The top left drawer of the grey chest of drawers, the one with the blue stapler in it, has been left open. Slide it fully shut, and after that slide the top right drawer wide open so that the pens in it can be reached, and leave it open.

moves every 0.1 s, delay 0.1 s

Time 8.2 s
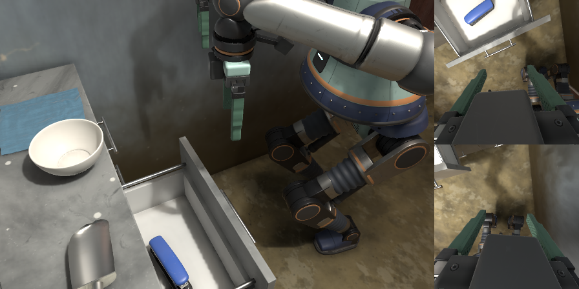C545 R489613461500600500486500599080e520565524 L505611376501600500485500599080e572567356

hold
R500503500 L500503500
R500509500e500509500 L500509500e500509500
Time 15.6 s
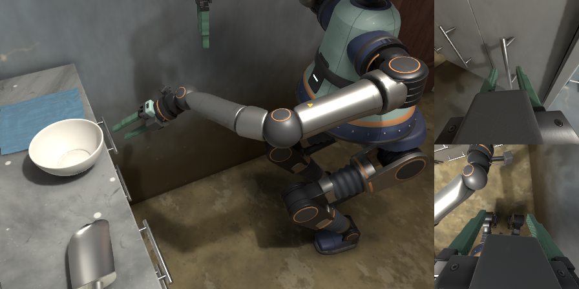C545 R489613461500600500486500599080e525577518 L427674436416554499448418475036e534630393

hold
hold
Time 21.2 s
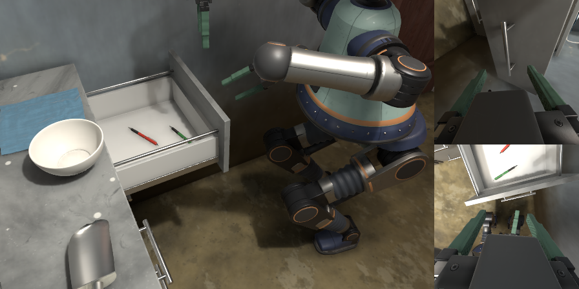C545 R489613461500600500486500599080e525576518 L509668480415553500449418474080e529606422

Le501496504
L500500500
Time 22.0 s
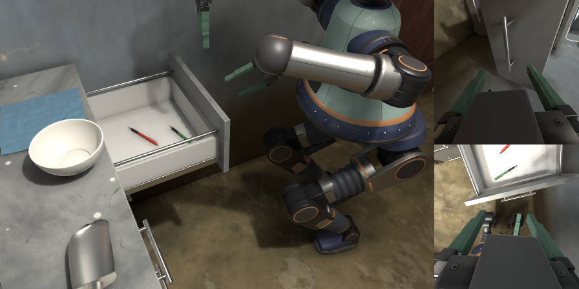C545 R489613461500600500486500599080e524576518 L511666482415553500449418474080e530604425

hold
hold
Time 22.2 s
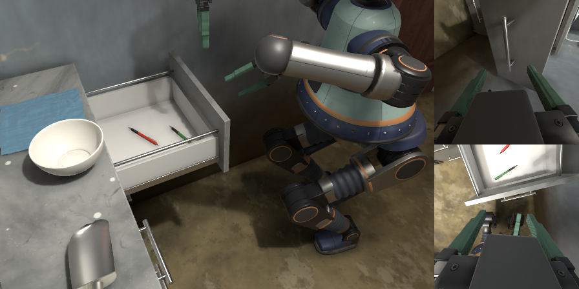C545 R489613461500600500486500599080e524576518 L511666482415553500449418474080e530604425

hold
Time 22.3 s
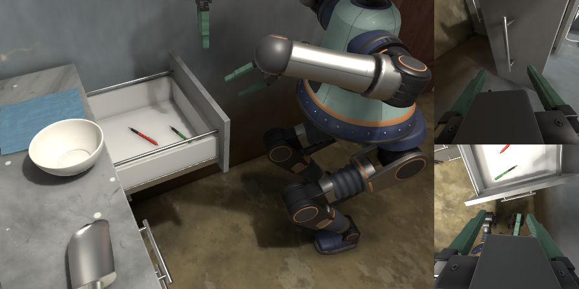C545 R489613461500600500486500599080e524576518 L511666482415553500449418474080e530604425

hold
hold
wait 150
done
